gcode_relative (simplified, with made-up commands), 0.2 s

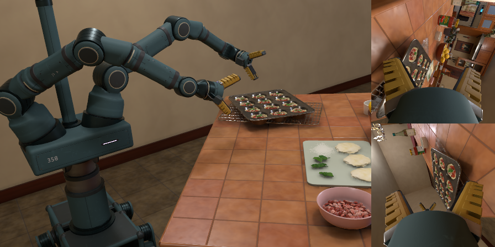R 415 512 157, 18 92 -34, -7 -33 -94, 87. L 146 876 156, 88 32 -34, 32 12 94, 87. Camera 1488 -297 562, -82 45 -35, 51 85 -10

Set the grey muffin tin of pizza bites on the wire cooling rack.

M2
